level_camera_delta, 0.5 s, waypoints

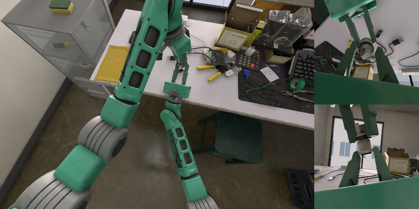R 109 427 353, 19 -58 79, 86 -29 -42, 31. L 95 401 345, 34 94 7, -48 11 87, 43. Base. Camera 549, 0 93 36, 100 0 0

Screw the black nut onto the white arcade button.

R500501500500500500469 L500500500460389492483 B500500500
